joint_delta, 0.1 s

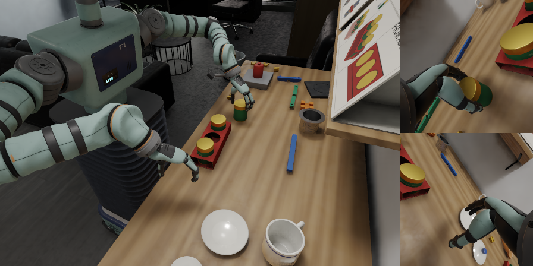R joints 64 82 -57 131 77 -70 73, 461 -215 131, 0 0 -100, 94 34 0, 72, tips 12 -3 104, 18 81 105, 3 81 105. L joints 42 72 -42 127 67 -75 70, 467 230 66, 0 1 -100, -96 29 0, 60, tips 13 -2 105, 18 -75 106, 4 -74 105. Torso joints 212. Base. Camera 713 -519 606, -38 65 -66, 88 46 -5

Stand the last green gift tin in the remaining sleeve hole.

R500500500500500500500501t500500500i500500500m500500500 L500500500500500500500493t500496500i500504500m500505500 B500500500
